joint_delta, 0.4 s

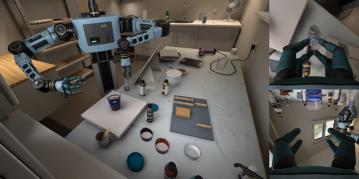R joints 32 77 -64 104 4 46 -34, 450 -182 231, 34 94 -4, -94 34 2, 70, tips 18 -43 131, 19 43 131, -19 43 131, -19 -43 131. L joints 88 46 -104 135 76 -82 70, 317 122 157, 2 3 -100, -94 34 -1, 15, tips 19 16 131, 19 -15 130, -19 -7 131, -19 4 131. Torso joints 712. Base. Camera 1125 -91 602, -78 25 -57, 34 94 -6

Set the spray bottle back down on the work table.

R501499500499499500501501t500500500m500500500r500500500 L485500488485486510489485t500492497i500514495m500516492r500485492 B500500500
